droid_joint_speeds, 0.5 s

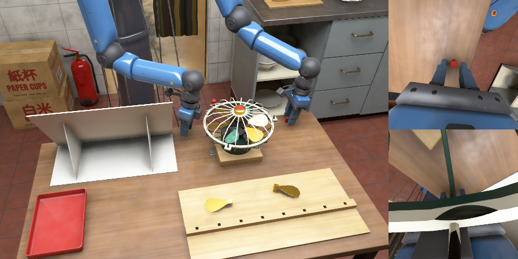R joints -29 1 92 0 -100 -4, 370 -59 31, -12 -7 -99, 54 -84 0, 32. L joints 14 27 53 6 -86 48, 553 307 19, -7 -13 -99, -89 46 0, 32. Torso joints 835. Base. Camera 1171 -617 901, -60 45 -67, 60 80 -1

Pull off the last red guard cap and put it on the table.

[0.03, -0.18, 0.57, 0.00, -0.31, -0.04, 0.66, -0.08, -0.22, 0.81, -0.01, -0.52, -0.09, 0.66, 0.000, 0.000, 0.000, 0.000]
